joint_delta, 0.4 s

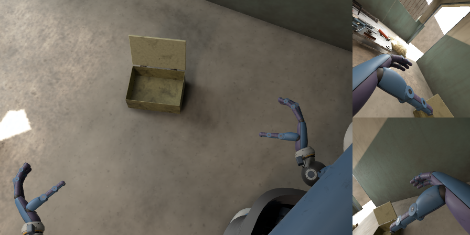R joints -36 14 2 118 78 57 19, 289 -469 365, 98 -16 -13, -12 -96 24, 116, tips 15 -27 139, 23 111 142, 6 111 142, -11 111 137. L joints 40 12 -16 75 96 -41 10, 871 49 446, 1 -100 -5, -100 -1 6, 116, tips 15 27 139, 23 -111 142, 6 -111 142, -11 -111 137. Torso joints 111. Camera 313 121 1667, 20 -32 -93, -90 -43 -4

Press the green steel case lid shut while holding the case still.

R500500500501501499499500 L500500500500499500502491t554452497i502476490m500478498r499487498
